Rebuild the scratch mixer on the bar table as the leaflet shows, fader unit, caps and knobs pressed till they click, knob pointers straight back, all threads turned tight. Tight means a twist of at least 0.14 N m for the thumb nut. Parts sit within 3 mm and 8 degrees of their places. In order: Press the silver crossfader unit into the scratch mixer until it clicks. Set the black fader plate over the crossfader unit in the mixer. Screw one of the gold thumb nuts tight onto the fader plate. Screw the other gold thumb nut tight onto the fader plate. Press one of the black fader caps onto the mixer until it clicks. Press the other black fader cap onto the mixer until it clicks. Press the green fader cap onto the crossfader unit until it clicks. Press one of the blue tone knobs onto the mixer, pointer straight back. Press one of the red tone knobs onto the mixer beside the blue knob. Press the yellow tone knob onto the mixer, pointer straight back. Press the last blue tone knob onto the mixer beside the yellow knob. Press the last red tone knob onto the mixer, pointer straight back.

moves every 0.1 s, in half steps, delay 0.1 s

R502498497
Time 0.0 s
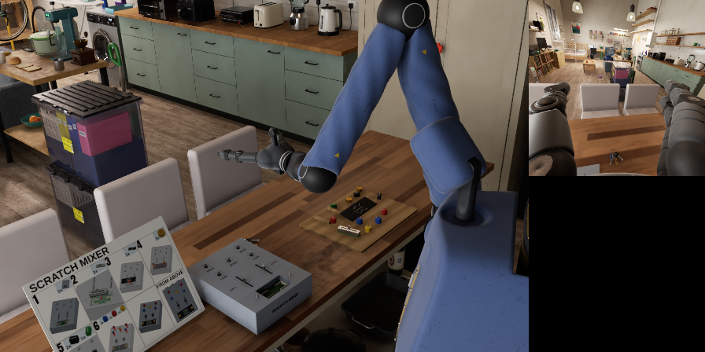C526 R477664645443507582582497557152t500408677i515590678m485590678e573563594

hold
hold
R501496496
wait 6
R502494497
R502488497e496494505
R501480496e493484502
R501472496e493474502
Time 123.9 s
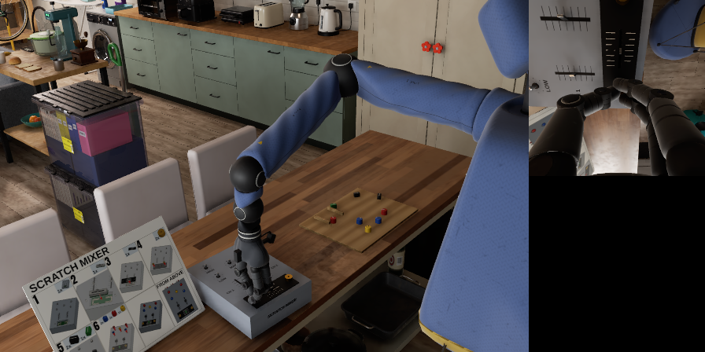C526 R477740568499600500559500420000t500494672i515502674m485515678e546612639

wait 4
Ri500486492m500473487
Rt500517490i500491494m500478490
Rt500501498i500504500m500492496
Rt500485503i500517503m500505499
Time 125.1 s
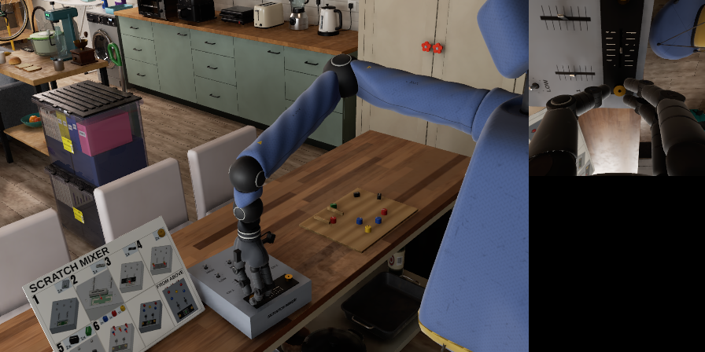C526 R477740568499600500562500421024t500477676i515524678m485523678e546612639

Ri500498499
Ri500497499
Rm500499500
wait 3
R501500496
hold
hold
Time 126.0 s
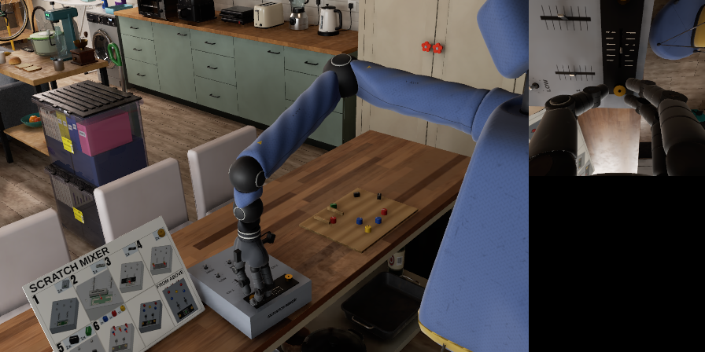C526 R477740568499600500562500422027t500475677i515524678m485524678e546612639

Rt500502500i500499500m500497500
R501500496t500505500i500495500m500494500
hold
R499500496501500498500t500505500i500495500m500494500
R499500496t500505500i500495500m500494499
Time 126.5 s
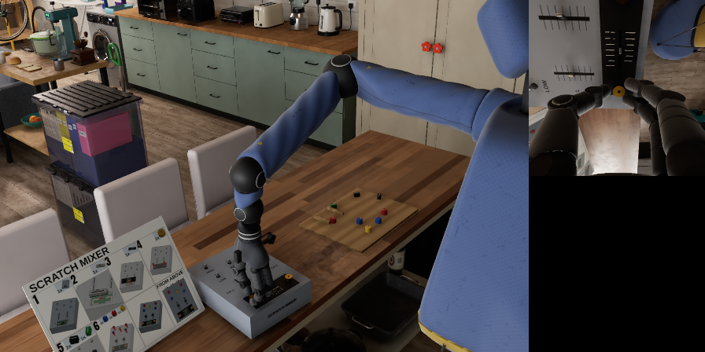C526 R477740568499600500562500422019t500479677i515521678m485520679e546612639

Rt500505500i500495500m500499499
Rt500501500i500495500
Rt500501500i500499500m500499500
Rt500510496i500493497m500490497
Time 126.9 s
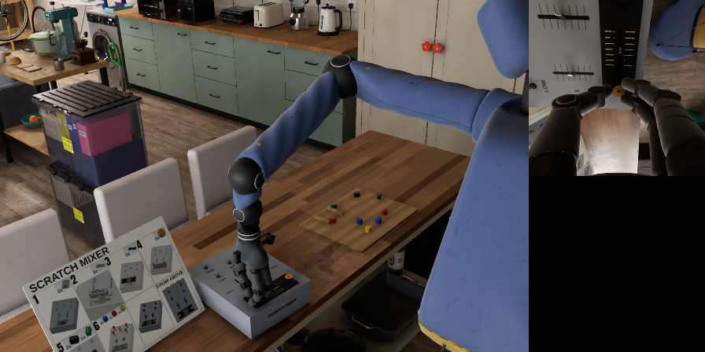C526 R477740567500600500562500422012t500482677i515516678m485518678e545612639

Rt500518492i500488495m500484495
Rt500519491i500487494m500484494
Rt500519492m500484494
R501500496500504500500t500519492i500489496
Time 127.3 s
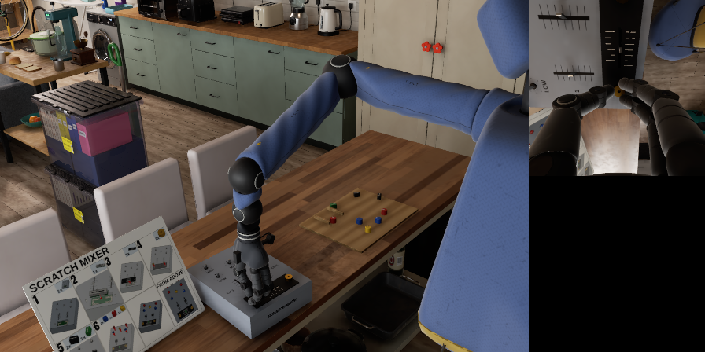C526 R477740567500600500562500422006t500485676i515511676m485515678e545612639

R501500496500506500500t500521490i500488495m500483493
R501500496500508500500t500523488i500486494m500481492
R501500496500510500500t500524488i500486494m500480492
R501502496500510500500t500519490i500489495m500485493
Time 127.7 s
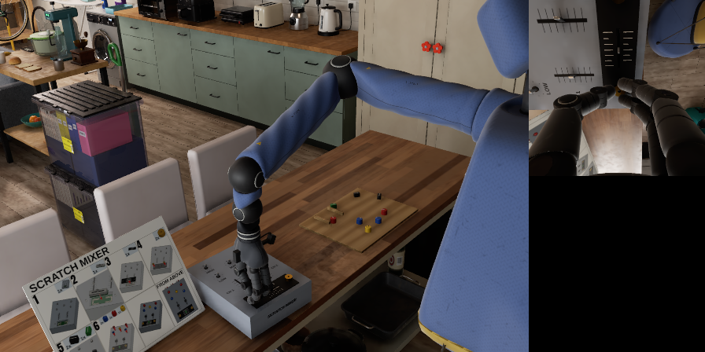C526 R477740568500600500558500418000t500490674i515510676m485513677e545612639

R501504496500508500500t500510495i500490496m500486494
Rt500511495m500485494
Ri500489495
Rt500512494m500484493
hold
R501506496500502500500t500514493i500488494m500483492
R501506496500506500500
